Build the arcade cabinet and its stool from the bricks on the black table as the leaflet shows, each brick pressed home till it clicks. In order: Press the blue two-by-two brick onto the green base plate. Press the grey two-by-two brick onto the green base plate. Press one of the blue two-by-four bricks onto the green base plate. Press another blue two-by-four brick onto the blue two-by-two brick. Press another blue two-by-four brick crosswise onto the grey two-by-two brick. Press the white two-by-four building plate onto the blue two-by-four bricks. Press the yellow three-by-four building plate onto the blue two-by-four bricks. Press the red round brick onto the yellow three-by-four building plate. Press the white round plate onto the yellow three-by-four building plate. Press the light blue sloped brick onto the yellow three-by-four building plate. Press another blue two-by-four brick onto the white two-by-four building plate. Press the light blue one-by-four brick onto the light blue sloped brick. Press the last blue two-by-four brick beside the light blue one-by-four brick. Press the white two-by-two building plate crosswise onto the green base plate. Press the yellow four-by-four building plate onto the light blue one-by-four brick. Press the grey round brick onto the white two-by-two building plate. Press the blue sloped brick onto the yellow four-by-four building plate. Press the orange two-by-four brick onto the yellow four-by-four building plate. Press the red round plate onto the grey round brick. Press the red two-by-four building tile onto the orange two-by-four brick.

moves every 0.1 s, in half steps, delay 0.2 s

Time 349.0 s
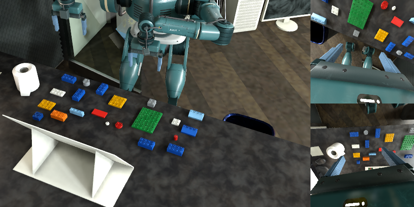C545 R422718572500600501598500482110e393661641 L500742547500600500402500518110e575697552

hold
B504503497
B514509488
B527517477
B538523467
B545527461
B547528459
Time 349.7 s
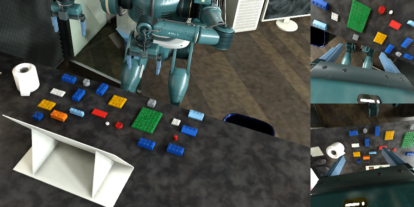C545 R422718568500600500597500478110e396661639 L499742540500600500403500523110e574697544

B544527462
B536522469
B524515479
B511507491
hold
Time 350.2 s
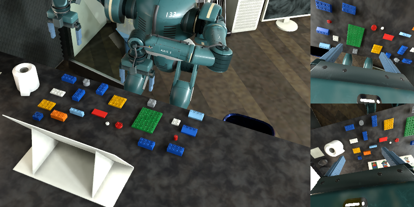C545 R420718556500600501594500466110e404661630 L493742519500600501406500535110e568697511

hold
hold
hold
hold
L511500494
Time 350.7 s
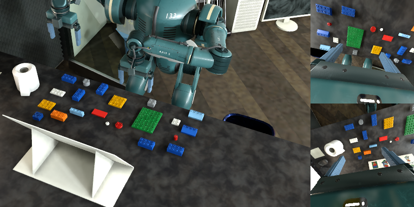C545 R420718555500600501593500464110e405661628 L492742516500600500407500536110e567697507

L522502486
L537508476
L549514469
L565522460
L576526452
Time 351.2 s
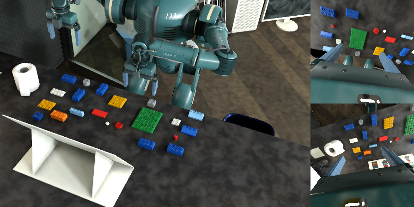C545 R420718555500600500593500464110e405661628 L497742513500600500407500536110e571698507

L582528449
L583528448e578514515
L583528448
L582526446
L582528446
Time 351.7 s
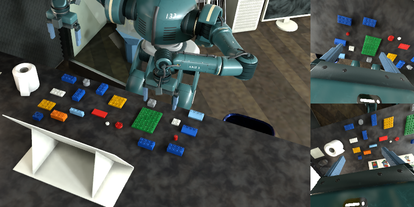C545 R420718555500600500593500464110e405661628 L519750500500600500407499536110e591703509

L582530446
L578530451
L572530457
L560530463
L546530471e527504517
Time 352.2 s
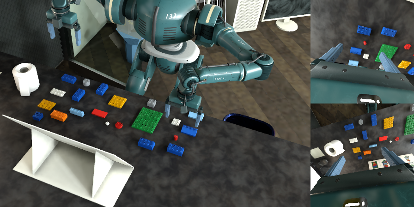C545 R420718555500600500593500464110e405662628 L541758486500600500407499536110e609708515

L526528481
L511524492
L504516498
hold
L500500500
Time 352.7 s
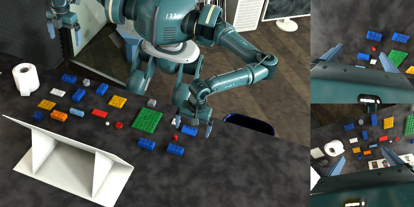C545 R420718555500600500593500464110e405661628 L549765481500600500407500537110e614710519

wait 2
R498500501500502500500
R490498503498504501500
R483496507498510501500
R474496512497516499500
R466494516495520498500e497506529
R459494520495526498500
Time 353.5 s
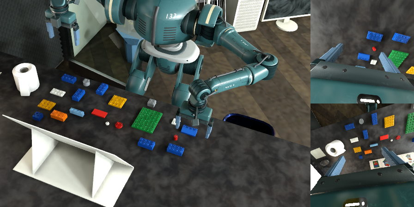C545 R418718556500600500593500462110e404662629 L549765481500600500407500536110e615711519

R453494523493530499500
R447498528493534499500e493522542
R443502533494538497500e495524546
R442504536493540495500e493530547
R441510538493542492500e492538548
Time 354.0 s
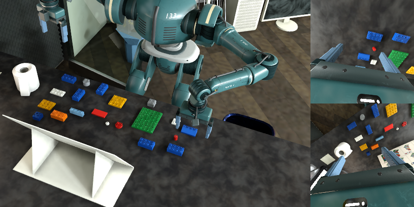C545 R407716561501600494579496439110e403666639 L549765481500600500407500536110e615710519

R444518539493544490500e491544546
R447526537493544488500
R451532535495544487500
R457540530496542484500e487558530
R467548522498540483500e485564522
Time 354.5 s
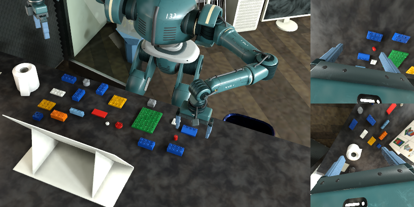C545 R393719570504599487553486416110e400677652 L549765481500600500407500536110e615711519

R474554514499538482500e482570512
R482556505501536481500e482570505
R490558494503532480500e482562492
R496558484507528483500e481560481
R502556474508526485500e478560471
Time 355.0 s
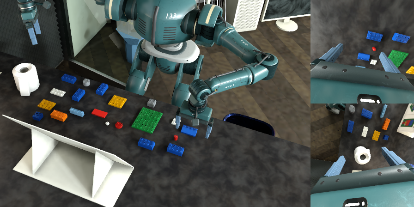C545 R383733575515597480512478403110e396695657 L549765481500600500407500536110e615710519

R511550465507522487500e479552466
R517544459509520491500e482544458
R519540456511516492500
R520532453512514496500
R519524451512512501500e486526444
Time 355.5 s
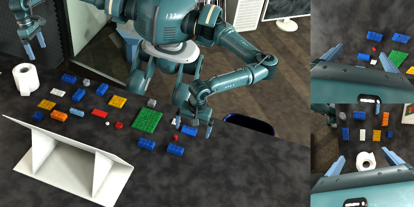C545 R385747568524596482487485402110e391709649 L549765481500600500407500536110e615711519

R517516452511512503500e487498446
R517510455512510505500e489482449
R516506457512510509500e491484450
R513500461511510512500e494484451
R509496466509508513500e497484456 Le502498499
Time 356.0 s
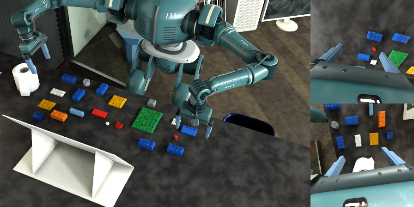C545 R390752556522597489477495403110e388714634 L549765481500600500407500536110e615710519

R506494469507508512500
R504492473507508512500
R501492477507506512500
R499490482504506512500
R500492487503506510500
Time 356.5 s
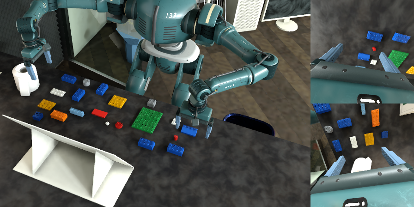C545 R392751546510599497468500405110e387711622 L549765481500600500407500536110e615710519

R499492489502504508500
R498494492501502506500
R500496496502502504500
Re502462504 Le502500499
hold
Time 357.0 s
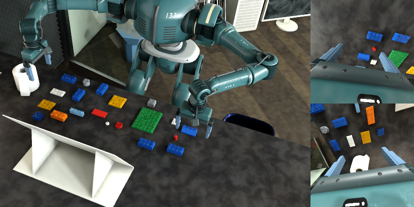C545 R392749543501600499464500407110e387710617 L549765481500600500407500536110e615710519

R498498501498500501500
hold
R499502498500500500460
R498508492500500500460
R498518483500500500460
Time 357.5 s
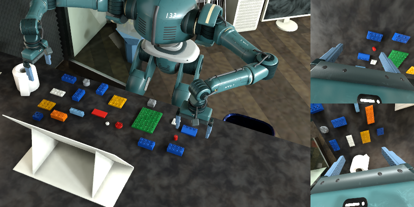C545 R392749542500600500464500407110e388705617 L549765481500600500407500536110e615710519

R493536470500500500460
R490552460500500500460
R487568450500500500461
R486578444
R486580444
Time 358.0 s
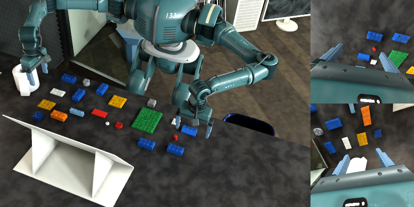C545 R391755537500600500464500407079e388707611 L549765481500600500407500536110e615710519

R486578449
R488570457499500503500
R492558468
R496544480
R497532490
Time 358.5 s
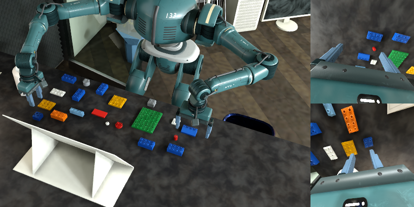C545 R387777522500600501464501407044e392714597 L549765481500600500407500536110e615710519

R498518496
R500506500
hold
hold
hold
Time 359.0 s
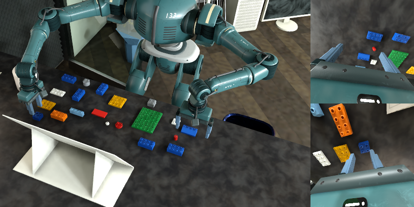C545 R387784520500600500464500407044e394717594 L549765481500600500407500536110e615710519

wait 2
R503496494500498500500
R506492486
R508496482500498500500
R506502486500498500500
R502504492500498500500
hold
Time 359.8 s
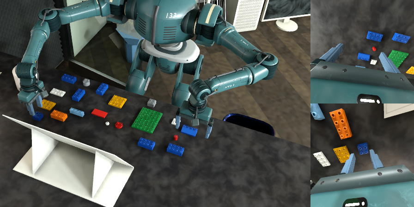C545 R388783517499600500465500406044e395717592 L549765481500600500407500536110e615710519

hold
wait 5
R499510503
R499518503
R500526500
R501528497
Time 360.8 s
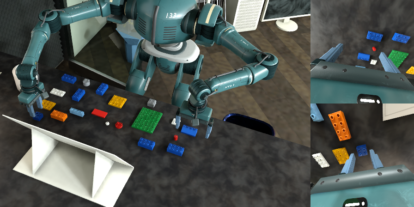C545 R388784516499600500466500406044e395718591 L549765481500600500407500536110e615710519

R500526500
R500518500
R500510500
hold
hold
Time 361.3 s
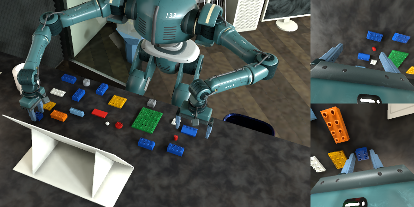C545 R388790516500600500466500406044e396720590 L549765481500600500407500536110e615710519

hold
R500498500500500500460
R500498500500500500460
R500500500500500500460
R500500500500500500466
hold
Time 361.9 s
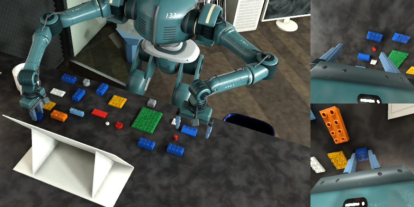C545 R388791516500600500466500406031e396720590 L549765481500600500407500536110e615710519

hold
R500494500
R500480500
R509464500e495478503
R527452499
R551454502
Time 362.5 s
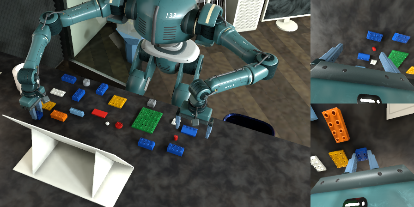C545 R388788516499600500466500406030e396720590 L549765481500600500407500536110e615710519

R576464502
R594480502
R603492501
R608502503
R608504503
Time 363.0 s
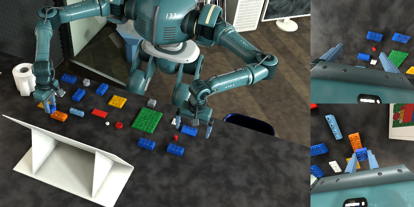C545 R407779517499600500466500406030e395715591 L549765481500600500407500536110e615711519

R606504502
R607504501e520498465
R608504503500502500500
R608502503
R607504504
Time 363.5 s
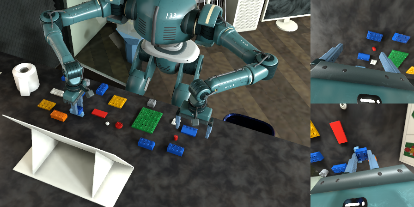C545 R435780519499600500465500406030e398715585 L549765481500600500407500536110e615710519

R606504502
R606504502
R607504501499502498500
R608504503
R608504503
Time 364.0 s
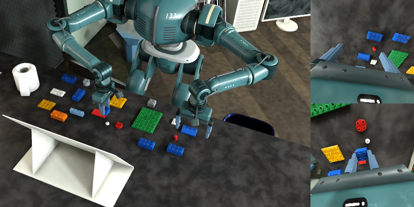C545 R461781520499600500465500406030e408717572 L549765481500600500407500536110e614710519

R604504503
R598506504
R586510504
R572514502
R551518502
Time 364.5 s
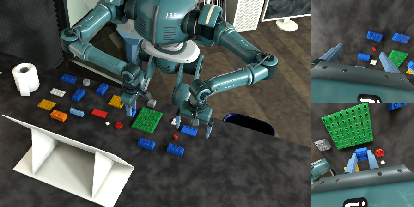C545 R489782521499600500464499407030e424719559 L549765481500600500407500536110e615710519

R528524501
R512520501
hold
hold
hold
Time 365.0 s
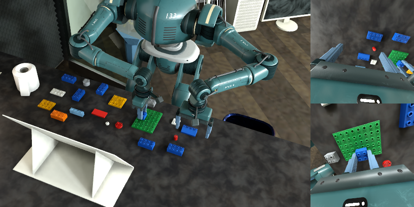C545 R501787522500600500464499407030e433723555 L549765481500600500407500536110e615710519

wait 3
R504496498
R508494498500498500500
R511498499
R508504498500498500500
hold
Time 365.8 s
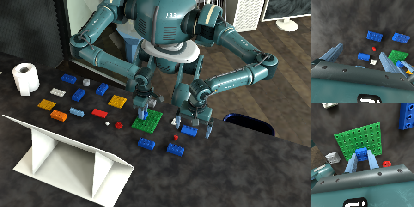C545 R502786522500600499465499406030e434722554 L549765481500600500407500536110e615710519

R502502499
hold
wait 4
R500504500
R501506502
R501506502
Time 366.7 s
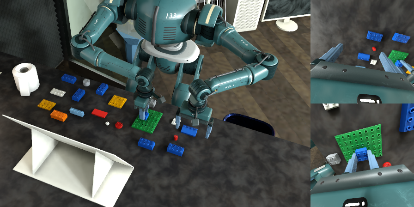C545 R503787522500600499465499406030e435723554 L549765481500600500407500536110e615710519

hold
R500502500
R500502500
R500504500
R500506500
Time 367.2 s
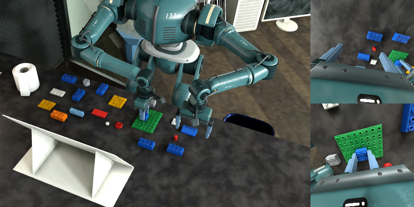C545 R503788522500600500465499406030e435723554 L549765481500600500407500536110e615710519

R500510500
R500516500
R500520500
R500520500
hold
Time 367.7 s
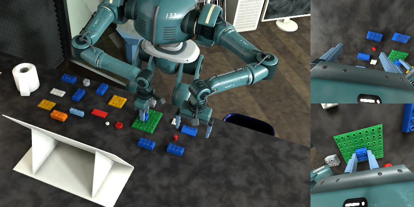C545 R503789522500600499465499406030e435724554 L549765481500600500407500536110e615710519

hold
R500512500
R500508500
R500506500
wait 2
R500504500500500500512
R500502500
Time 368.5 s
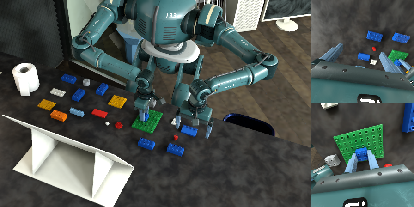C545 R503789522500600500465499406030e435724554 L549765481500600500407500536110e615711519

hold
R500496500
R500486500
R501472502
R508464519e493476499
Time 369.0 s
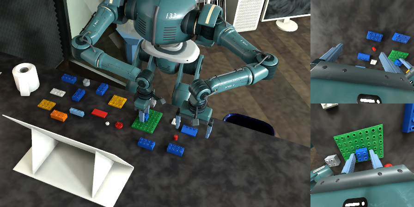C545 R503789522500600500465500406042e435724554 L549765481500600500407500536110e615710519

R515464540e493476499
R522478563500500500500
R528494578
R527504576
R523508565
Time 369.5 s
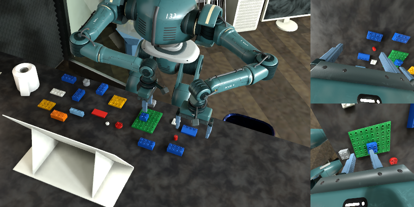C545 R506782532500600499465499406042e434719554 L549765481500600500407500536110e615711519

R517510545
R512508530
R506506515
R503502505500502500500
hold
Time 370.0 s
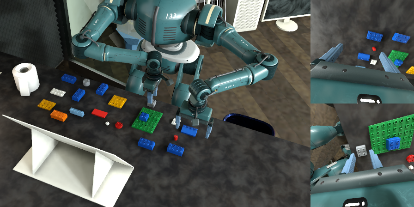C545 R511783545500600499465499406042e436721553 L549765481500600500407500536110e615711519

R500500500
R500502500500500500496
R500510500
R500518500
R499526498
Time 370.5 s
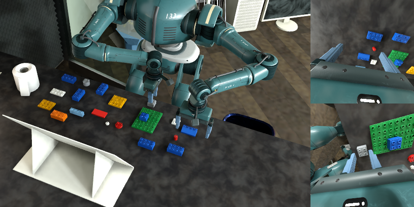C545 R511784546500600499464499407038e436721553 L549765481500600500407500536110e615711519

R499528498
R498526501
R500518500
R500508500
hold
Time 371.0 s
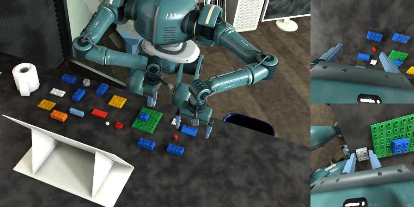C545 R511790546500600500464500407038e436725554 L549765481500600500407500536110e615711519

hold
hold
R500500500500500500462
hold
hold
hold
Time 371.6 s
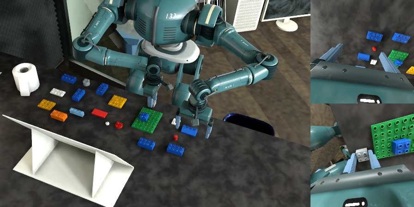C545 R511791546500600499464499407036e436725554 L549765481500600500407500536110e615711519

R501494497
R501484493
R501472481
R505464463
R508460443
